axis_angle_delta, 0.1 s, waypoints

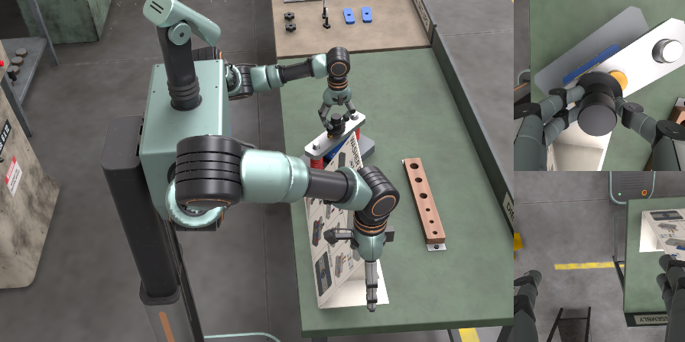R 398 -332 1360, 0 0 -100, 0 100 0, 126, tips 0 -75 146, 12 74 147, -12 74 147. L 447 455 1090, 0 0 -100, 99 13 0, 29, tips 0 22 145, 12 -24 147, -12 -23 146. Base. Camera 228 -1040 2358, -3 71 -70, 100 -3 -7

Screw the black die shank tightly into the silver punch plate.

right position: 0.0 0.1 0.0; index: 0.0 0.0 0.0; middle: 0.0 0.0 0.0
left position: 0.0 0.1 0.0; rotation: -0.38 -0.20 0.90 1.1; gripper: 1.5; thumb: 0.0 -0.1 0.0; index: 0.0 0.1 -0.1; middle: 0.0 0.0 0.0
base: 0.0 0.0 0.0
